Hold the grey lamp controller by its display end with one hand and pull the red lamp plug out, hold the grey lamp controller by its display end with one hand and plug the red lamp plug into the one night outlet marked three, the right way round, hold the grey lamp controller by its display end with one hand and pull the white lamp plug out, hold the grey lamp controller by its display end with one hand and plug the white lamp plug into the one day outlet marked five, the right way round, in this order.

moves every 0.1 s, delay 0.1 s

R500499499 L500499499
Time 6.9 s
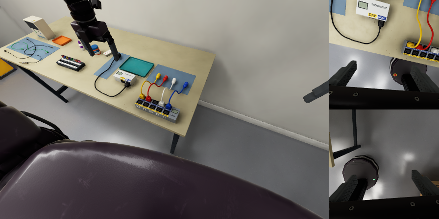C560 R620570291500600500596500471110e608494216 L438580361500600500596500471110e411500290

R500500498
R502501497501500500500
R505501496502500501500
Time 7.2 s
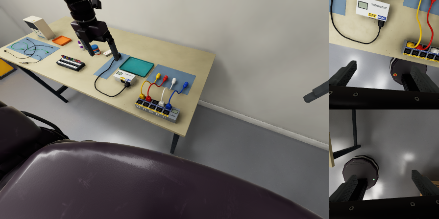C560 R620570291500600500596500471110e608494216 L438580361500600500596500471110e411500290

R509503494504501502500
R513505492505501503500
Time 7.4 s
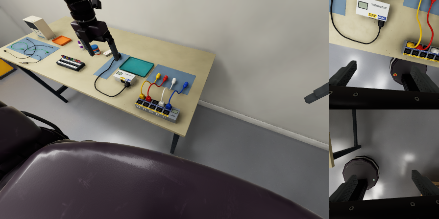C560 R621570290499600502596502471110e610496213 L438580361500600500596500471110e411500290

R515508491506500504500e510512484
R515511491507500504500e511515482
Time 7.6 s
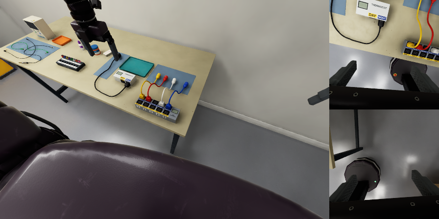C560 R624571289497600505596504471110e611498211 L438580361500600500596500471110e411500290

R514515492508500505500e514521480
R511520494509499506500e516527479
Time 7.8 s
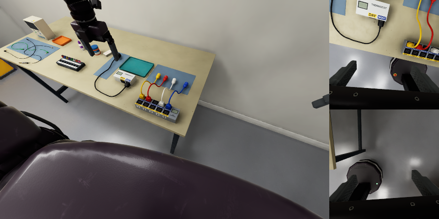C560 R627574288494599510595509471110e613501206 L438580361500600500596500471110e411500290

R507525497510497506500
R501528500511496507500
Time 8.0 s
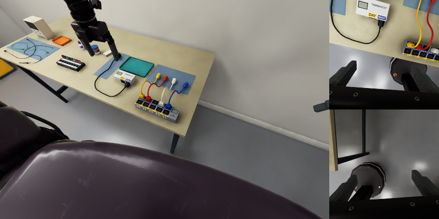C560 R630580286488597519595517473110e619511199 L438580361500600500596500471110e411500291

R494531506511495508500
R486533513512493508500e517545492
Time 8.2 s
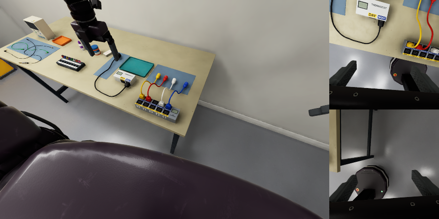C560 R630586287481595526594525479110e622520195 L438580361500600500596500471110e411500291

R476533521513491508500e517550498
R465531528513489508500e516551506
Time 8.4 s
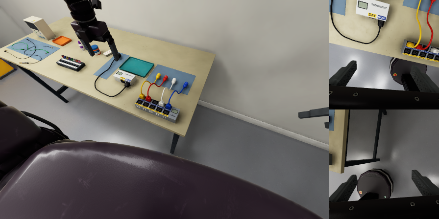C560 R626594291474590534594532487110e626531194 L438580361500600500596500471110e411500291

R455528533514486507500e514551513 L499500499
R446523538514484506500e511549522
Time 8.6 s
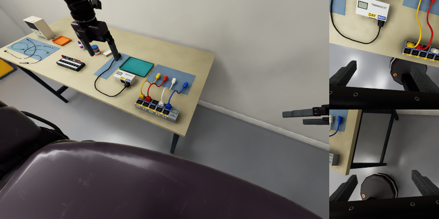C560 R620599296467586538593537495110e627536195 L438580361500600500596500471110e411500291

R437515540514483505500e510546530
R430510539514482503500e506539535
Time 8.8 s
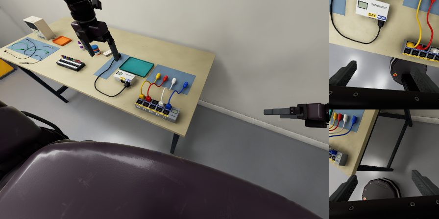C560 R609604305458580543590541511110e630546200 L438580361500600500596500471110e410500291

R425502538515481502500e503533541
R422497533514481501500e500527545
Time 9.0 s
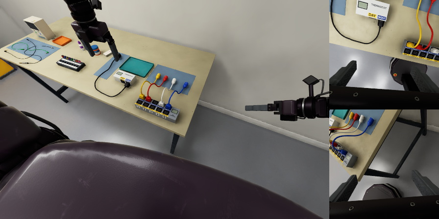C560 R594607313450574545587542528110e631555207 L438580361500600500596500471110e410500291

R421494526514480499500e497520547
R423490520514480497500e495511548
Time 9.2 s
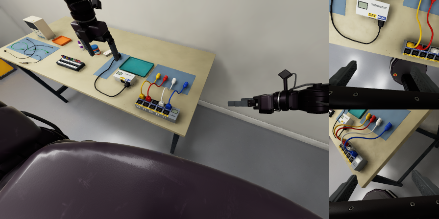C560 R577607321443569544581539545110e632561216 L438580361500600500596500471110e411500290

R427490513513481497500e493505546
R432490507512482496500e491501544
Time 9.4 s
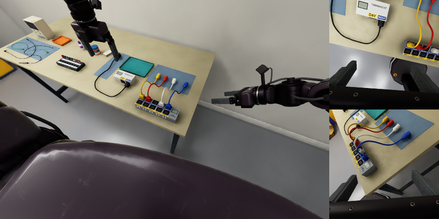C560 R560605326437566542573531561110e631564227 L438580361500600500596500471110e411500290

R439491502511484495500e489497542
R447493498510485495500e488494538
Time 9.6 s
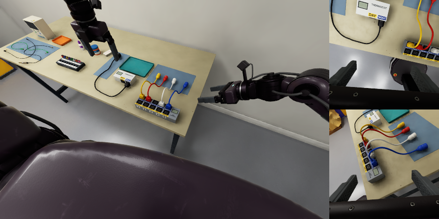C560 R545603328434564539565523573110e629564236 L438580361500600500596500471110e411500290

R455495495509487495500e489492531
R462496494508489495500e489493527
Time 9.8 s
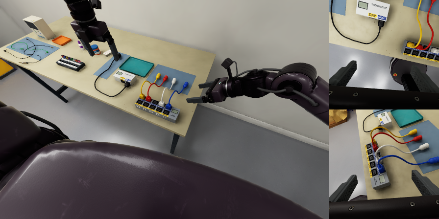C560 R533602328432564536556515581110e627563245 L438580361500600500596500471110e411500290

R470498493507490496500e491492521
R478499494505492497500e492492517
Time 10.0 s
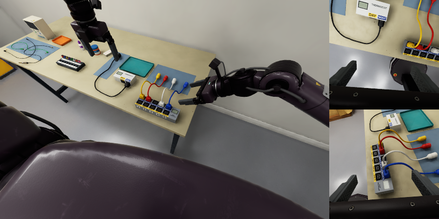C560 R524601327432565534549507587110e624561251 L438580361500600500596500471110e411500290

R486499495503495497500e494495512
R492499496502498498500e496496508
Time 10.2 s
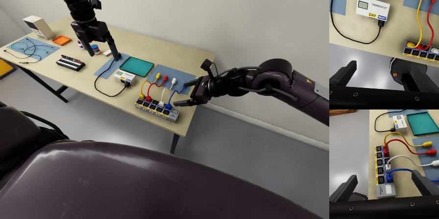C560 R519601326431565532544502590110e623559254 L438580361500600500596500471110e411500290

hold
hold
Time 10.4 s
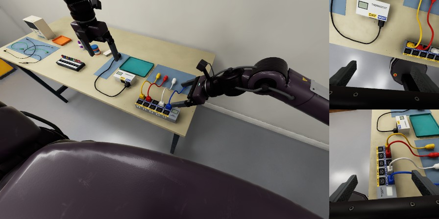C560 R516601326432566532542500591110e622557256 L438580361500600500596500471110e411500290

hold
hold
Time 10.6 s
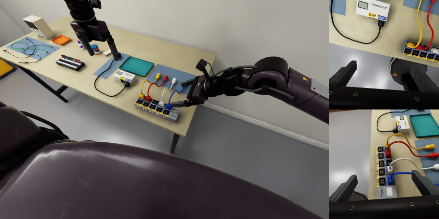C560 R517600326432566532542500591110e622557256 L438580361500600500596500471110e411499290

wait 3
R501499498
hold
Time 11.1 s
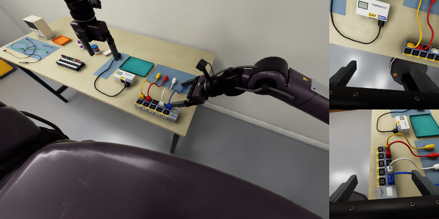C560 R517600326432566532542500591110e622557256 L438580361500600500596500471110e411499290

hold
hold
R500498498e499499500 L500497499e502498503
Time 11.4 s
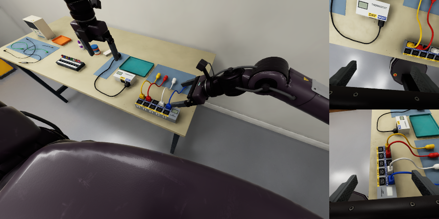C560 R517600325432566532542500591110e622557256 L438580361500600500596500471110e411499290

R500492498e499494500 L500491499e502492503
R501483499e499485501 L501484498e502484503
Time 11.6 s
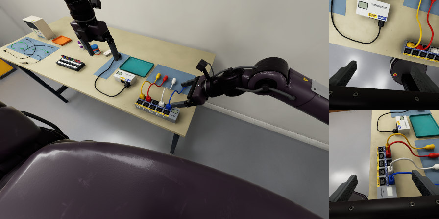C560 R517601325432566532542500591110e622558256 L438580361500600500596500471110e411500290

R501477499e500479501 L501477498e503478502
R501473498e500476501 L500472498e504476502
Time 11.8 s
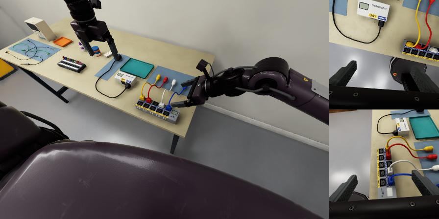C560 R517600325432566532542500591110e622559255 L438580361500600500596500471110e411501290

R500473498500499500500e499477501 L500472498e504477502
R500476499e499479501 L501477498e503479503
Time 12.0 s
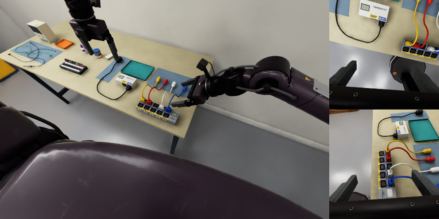C560 R517599325432566532542500591110e622559256 L438578361500600500596500471110e411500290

R500480499e499480501 L501480499e503480503
R501485499e500482500 L501485499e501482504
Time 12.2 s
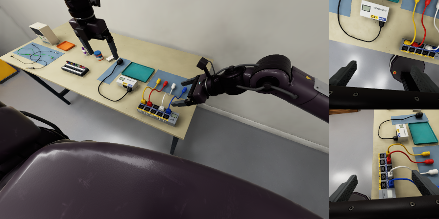C560 R517599325431566531541500591110e622558256 L438578361500600500596500471110e411500290

R501492499e500489500 L500492498e501489504
L500498498
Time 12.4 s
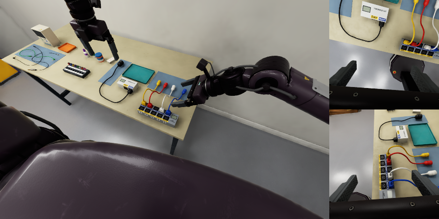C560 R517600325431566531541500591110e622559256 L438580361500600500596500471110e411500290

hold
hold
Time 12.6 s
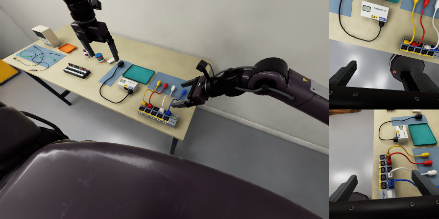C560 R517601325431566531541500591110e622558256 L438580361500600500596500471110e411500290

hold
R500503498500500500486 L504505496503500499460
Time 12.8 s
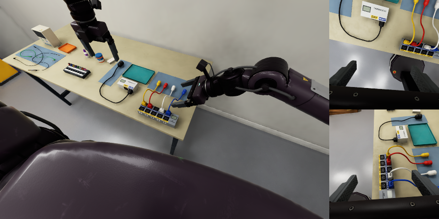C560 R517601325431566531541500591110e622558256 L438580361500600500596500471110e411500290

R500508498 L509513494507501498460
R500514498 L514523491511502496460
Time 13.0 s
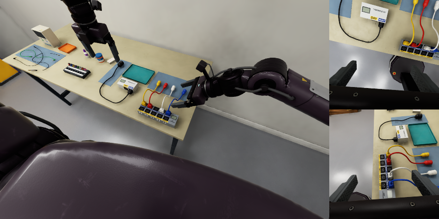C560 R517602325431566531541500591110e622558256 L439582360501600503596500471110e409500289

R500520498 L518530489514502495500
R500527498 L521535488516502494500
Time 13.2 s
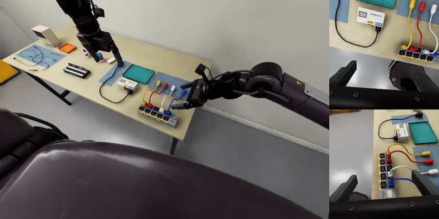C560 R517607325431566531541500591097e622561255 L444590358505599515595500469096e399508285

R500531500 L523537488517502493460
R501534499 L524537488517502493460
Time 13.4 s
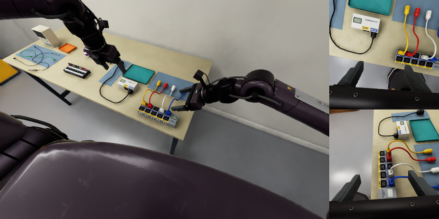C560 R517614325432566531541500591096e621564255 L449598355510596527595499468067e392516283

R501534499 L524536487517502494466
R501535499e497513499 L524536487517503494500
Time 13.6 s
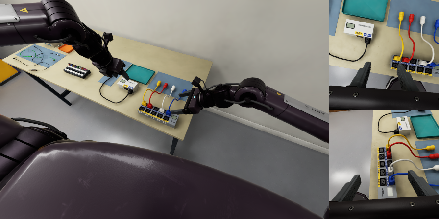C560 R517622325431566531541500591096e621567255 L454607353515591539594499466039e387524281

R501534498e496512500 L524535487517503493500
R500532498e496513500 L522532487516502494500e485547490
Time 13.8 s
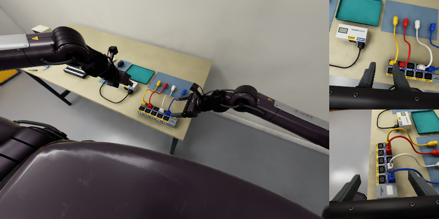C560 R517628325431566531541500591096e620569255 L458613351519586547593498464033e384529281

R500530499501501500500e496513500 L520530488515502494500e493526493
R501528499 L519529489515502495500e497515495
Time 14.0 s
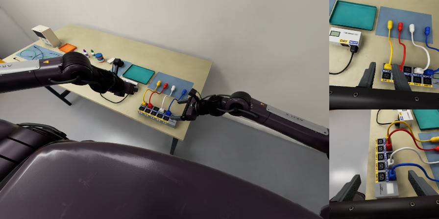C560 R517636325432566531542500591096e619573255 L464621348526577558593498462033e381541278

R502527498 L518528489515502495500
R501525499 L517528488514502495500
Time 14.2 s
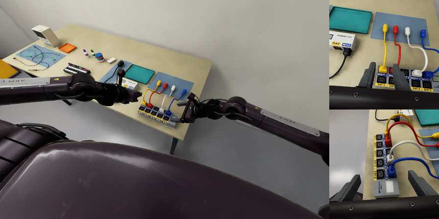C560 R517643325432566532542500591096e618576255 L468628346529569566592498461033e380546277

R500522499 L515527489513502496500
R500519498 L513527489513501496500
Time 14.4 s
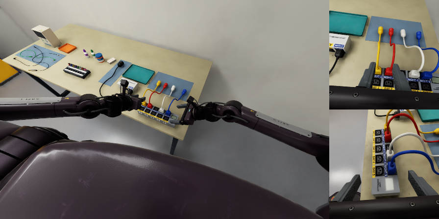C560 R516647325432566532542500591096e617577255 L471632344532564570592498460033e379552276

R500515498 L511523490513501497500
R501511499 L509518492511501498500
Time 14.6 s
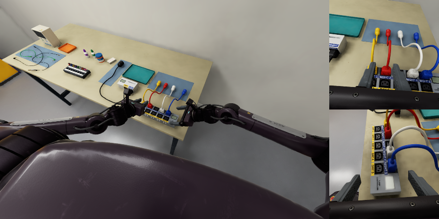C560 R517651325432566532542500591096e617579255 L474638342534556575591498460033e380569268

R501506500 L506511495506501499500
L503504498
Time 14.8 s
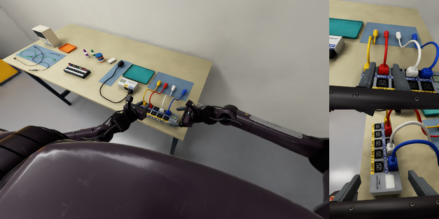C560 R517653326432566532542500591096e616580255 L476641341536551579591500459033e382580262

hold
hold
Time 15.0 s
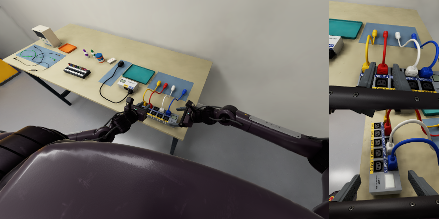C560 R516653326432566532542500591096e615580255 L476642341536550579591500459033e383582261

hold
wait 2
L501499498
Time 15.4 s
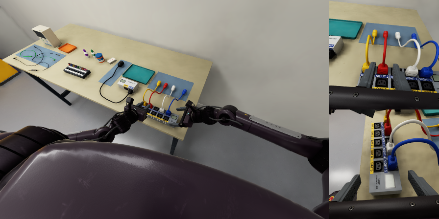C560 R517653326432566532542500591096e616580255 L476642340536550579591500458033e383582261

hold
hold
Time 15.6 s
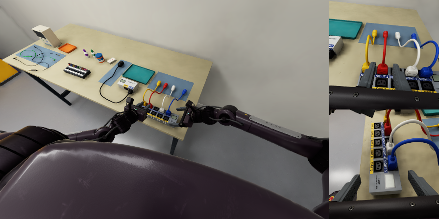C560 R517653326432566532542500591096e616580255 L476642340536550579591500458033e383582261

R497505500 L501505502
R493511502 L503512506
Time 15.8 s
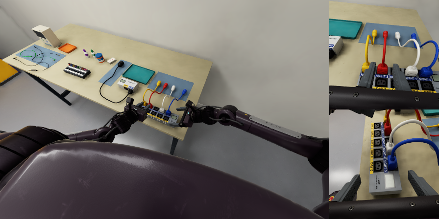C560 R516653326432566532542500591096e616580255 L476642340536550579591500458033e383582261

R489518504 L506521512
R487522505 L507526515
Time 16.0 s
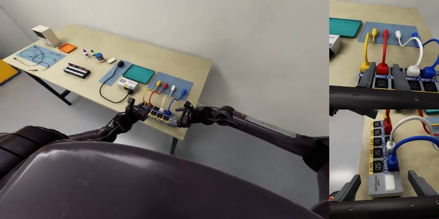C560 R514657327432566532542500591096e614582256 L477645343536550579591500458033e384585260

R487521505 L506524514
R488518504e486509509 L505518510
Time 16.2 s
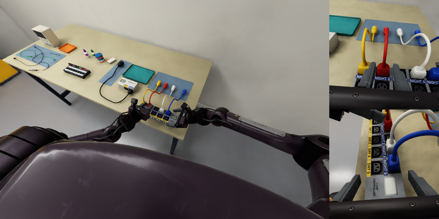C560 R511662328432566532542500591096e611585258 L479652346536550579591500459033e388591259

R490514503e487506509 L504513506
R492512502 L503509504
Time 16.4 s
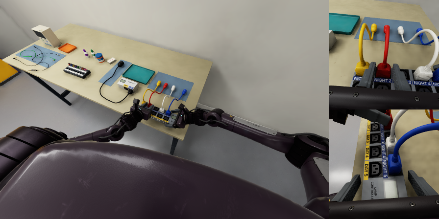C560 R509666329432566532542500591096e608587260 L480655348536550579591500458033e390595259

R496506501 L502504502
hold
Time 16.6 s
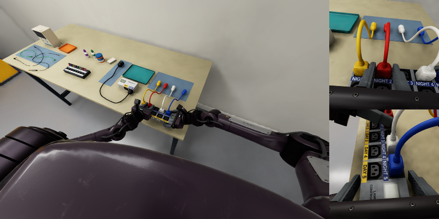C560 R507669330432566532542500591096e605589262 L480657349536550579591500458033e392597259

R501499499
R501499499500500500460 L500500499500500500467
R501499499500500501460
